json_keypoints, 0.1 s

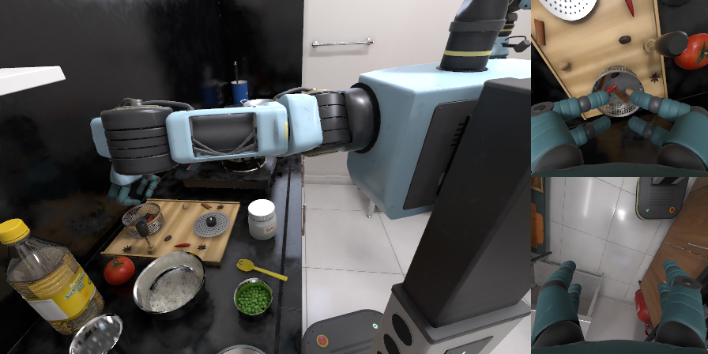R 332 -401 337, 0 0 -100, 0 100 0, 112, tips 19 -66 131, 19 66 131, -19 66 131, -19 -66 131. L 321 656 119, 0 1 -100, -78 62 0, 22, tips 19 19 108, 19 -19 108, -19 -19 108, -19 19 108. Base. Camera -300 404 535, 83 -16 -54, -22 -97 -5
{"right": {"points": [332.4, -400.8, 457.1, 332.0, -466.7, 337.1, 332.0, -335.0, 337.0], "thumb": [18.6, -65.8, 131.2], "index": [18.6, 65.7, 131.2], "middle": [-18.6, 65.7, 131.2], "ring": [-18.6, -65.7, 131.2]}, "left": {"points": [320.4, 654.9, 239.4, 304.5, 669.3, 119.5, 337.4, 643.1, 119.4], "thumb": [18.5, 19.4, 108.4], "index": [18.6, -18.9, 108.1], "middle": [-18.6, -18.6, 108.4], "ring": [-18.6, 19.1, 108.3]}, "base": [0.0, 0.0, 0.000]}

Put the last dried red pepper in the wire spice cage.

{"right": {"points": [331.6, -401.2, 457.2, 331.5, -467.0, 337.1, 331.5, -335.3, 337.3]}, "left": {"points": [278.7, 616.1, 247.8, 261.7, 628.9, 127.7, 296.3, 602.8, 127.8], "thumb": [18.5, 19.4, 109.4], "index": [18.6, -19.4, 109.0], "middle": [-18.6, -18.9, 108.7], "ring": [-18.6, 20.3, 109.6]}, "base": [0.0, 0.1, 0.000]}
